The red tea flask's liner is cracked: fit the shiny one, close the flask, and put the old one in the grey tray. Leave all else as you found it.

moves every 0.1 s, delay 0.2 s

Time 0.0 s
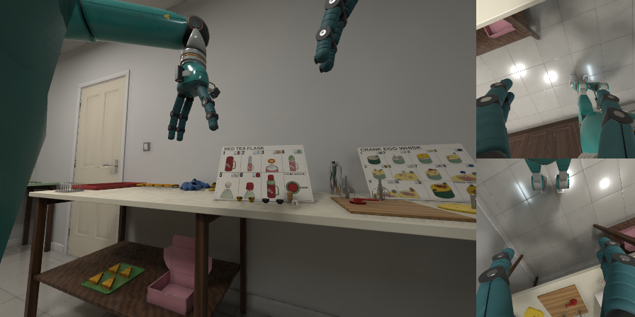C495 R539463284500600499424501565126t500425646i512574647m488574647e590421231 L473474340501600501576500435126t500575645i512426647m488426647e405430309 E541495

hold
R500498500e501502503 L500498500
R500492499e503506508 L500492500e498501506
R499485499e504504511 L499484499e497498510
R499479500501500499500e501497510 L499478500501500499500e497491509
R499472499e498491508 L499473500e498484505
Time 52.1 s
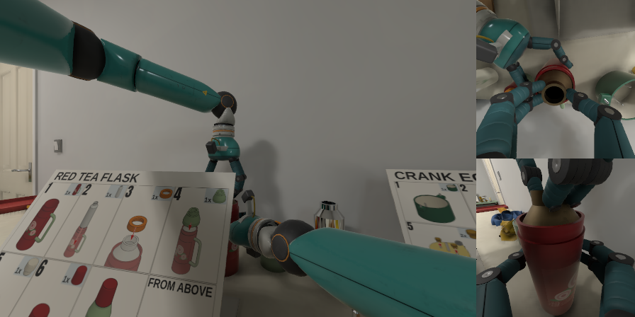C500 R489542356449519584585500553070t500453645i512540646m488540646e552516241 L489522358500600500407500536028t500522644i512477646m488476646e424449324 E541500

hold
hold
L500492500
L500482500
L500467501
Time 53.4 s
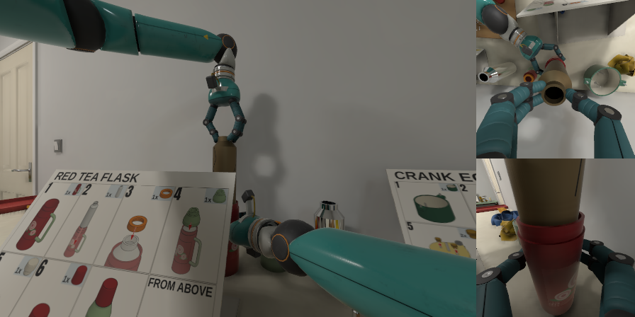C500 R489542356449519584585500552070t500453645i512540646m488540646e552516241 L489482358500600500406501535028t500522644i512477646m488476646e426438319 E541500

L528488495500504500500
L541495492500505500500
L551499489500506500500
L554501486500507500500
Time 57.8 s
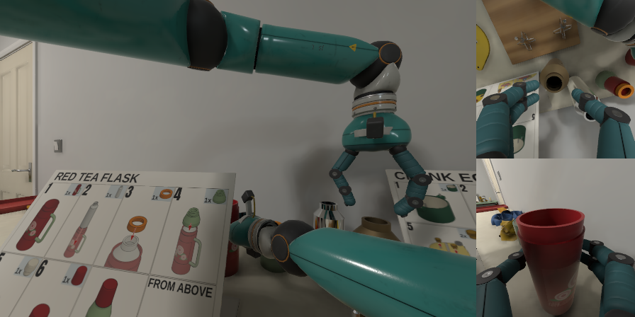C500 R489542356449519584585500552070t500453645i512540646m488540646e552516241 L557515321500600500424500565050t500534645i512467646m488466647e483450314 E541500

L492501546
L493502537
L496501525
L498501512
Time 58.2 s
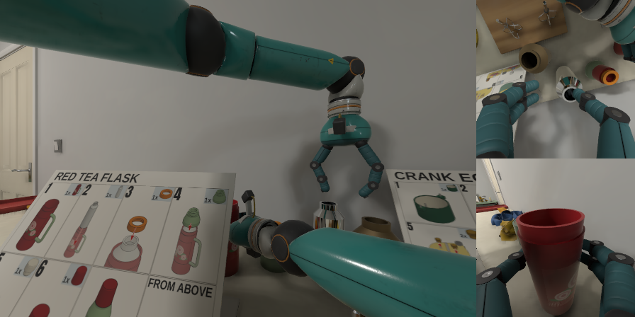C500 R489542356449519584585500552070t500453645i512540646m488540646e552516241 L554514339500600499424501565052t500536646i512467646m488466647e483454315 E541500

hold
L500500501
hold
hold
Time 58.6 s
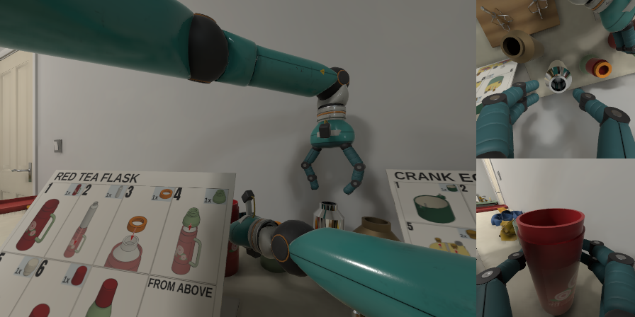C500 R489542356449519584585500552070t500453645i512540646m488540646e552516241 L553514343500600500424500565052t500536646i512467646m488466647e484455315 E541500

hold
L498505502
L497511504
L496518504
L497522503t500496500i500504500m500504500
L499519501t500496499i500502500m500503499
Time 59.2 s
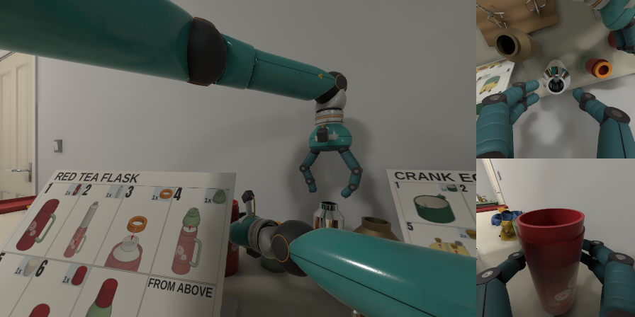C500 R489542356449519584585500552070t500453645i512540646m488540646e552516241 L552518345500600500424500565052t500536646i512467646m488466647e483457317 E541500

L500513500t500487497i500509499m500510498
Lt500497499i500502500m500502500
Lt500489498i500509499m500508499
Lt500503502i500499501m500498501
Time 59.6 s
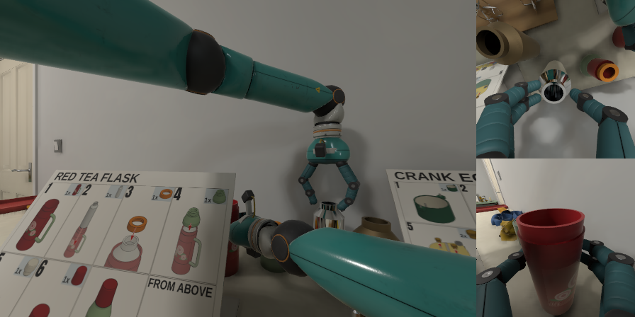C500 R489542356449519584585500552070t500453645i512540646m488540646e552516241 L551524345500600500424500565037t500527644i512472646m488473645e482459318 E541500

Lt500495502i500507501m500506501
Lt500499500i500502500m500502500
Lt500486495i500511497m500511497
Lt500477490i500517494m500517494
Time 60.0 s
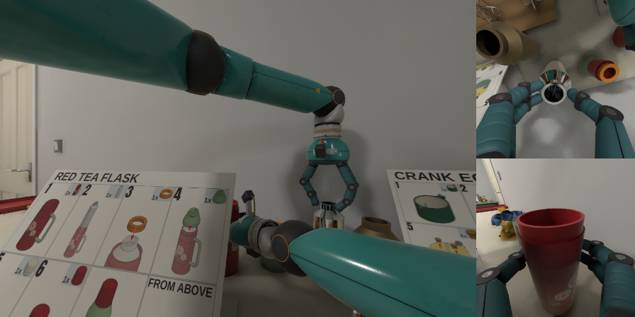C500 R489542356449519584585500552070t500453645i512540646m488540646e552516241 L551524345500600500424500565033t500525646i512475647m488474647e482459318 E541500

Lt500474489i500520493m500520493
Li500521493m500520493
hold
Lm500521493
hold
